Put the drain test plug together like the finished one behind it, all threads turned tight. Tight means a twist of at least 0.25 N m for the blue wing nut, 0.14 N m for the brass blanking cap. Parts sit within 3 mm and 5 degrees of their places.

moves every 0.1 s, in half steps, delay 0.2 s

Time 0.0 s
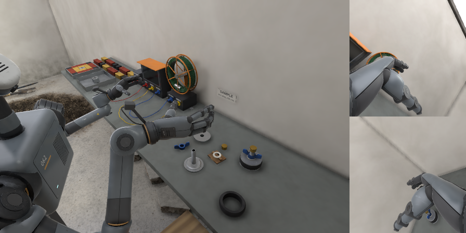C535 R509580378549500587587498451096t517487622i529606624m506607625r482607621e442658306 L439615494587487452459536416096t517513622i529394624m506393625r482393621e323659445

hold
R500496500 L500496500
R500486500e500486500 L500486500e500486500
R500472500e498472499 L500472500e501472498
R498460499e498460499 L498460499e500460500
R498452499e504454502 L498452499e498456504
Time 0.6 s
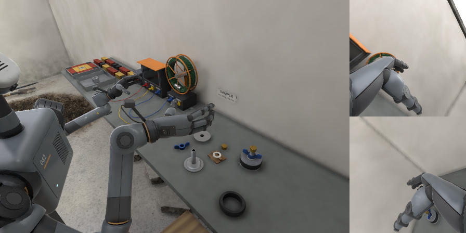C535 R509578378549500587587498451096t517487622i529606624m506607625r482607621e442657306 L439612494587487452459536416096t517513622i529394624m506393625r482393621e323658445

R500448500e507452503 L500448500e497454505
R500454500e504456502 L500454500e498456504
R500460500e499460502 L500460500e500460500
R501460498e499460502 L501460498e501460498
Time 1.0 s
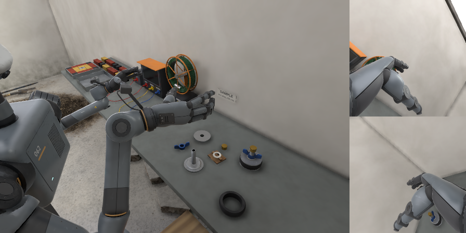C535 R509567378549500587587498451096t517487622i529606624m506607625r482607621e443647306 L439602494587487452459536416096t517513622i529394624m506393625r482393621e323648446

R501460498e498460499 L500460500e501460498
R500458500e500458500 L500456500e500458500
R500458500e500458500 L500458500e500458500
R500458500e500458500 L500460500e500458500
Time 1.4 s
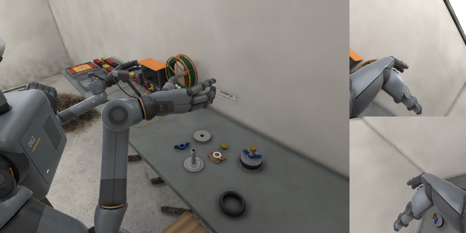C535 R509559378549500587587498451096t517487622i529606624m506607625r482607621e443638306 L439593494587487452459536416096t517513622i529394624m506393625r482393621e323639446

R498458499e500458500 L500460500e500458500
R498458499e500458500 L500458500e500460500
R500462500e498462499 L501460498e501460498
R500472500e491466496 L500470500e503464493
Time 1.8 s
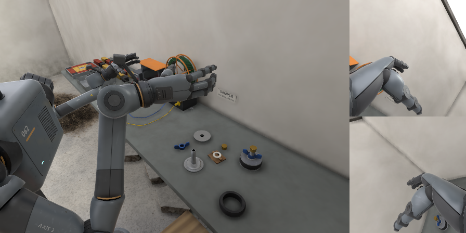C535 R509549378549500587587498451096t517487622i529606624m506607625r482607621e443629306 L439584494587487452459536416096t517513622i529394624m506393625r482393621e323630446

R500484500e491478496 L500484500e502478492
hold
hold
hold
